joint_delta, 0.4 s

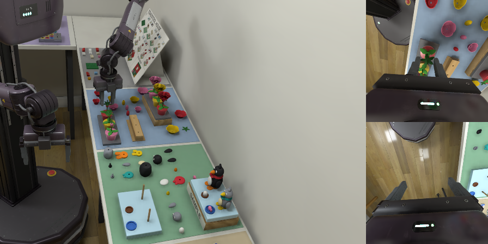R joints -10 2 -2 117 5 -107 43, 389 -224 174, 0 0 -100, 71 71 0, 110. L joints 56 63 -103 123 -59 -35 110, 259 222 104, 0 -1 -100, 52 85 -1, 35. Torso joints 877. Base. Camera 1048 -773 975, -32 74 -59, 85 49 16

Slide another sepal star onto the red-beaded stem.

L497501499499507498495515 B500500500
